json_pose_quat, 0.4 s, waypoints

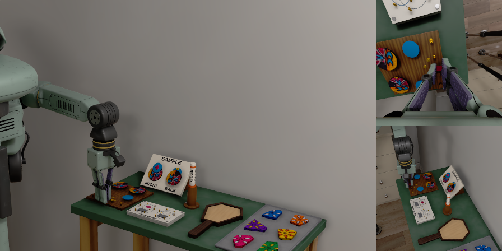R 500 -116 26, 0 0 -100, -99 16 0, 11. Camera -756 -1289 757, 78 55 -29, 58 -81 3
{"arm": {"position": [0.500, -0.116, 0.026], "rotation": [0.001, -0.648, 0.761, -0.001], "gripper": 0.011}}

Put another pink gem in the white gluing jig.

{"arm": {"position": [0.503, -0.132, 0.052], "rotation": [0.001, -0.714, 0.700, -0.001], "gripper": 0.010}}
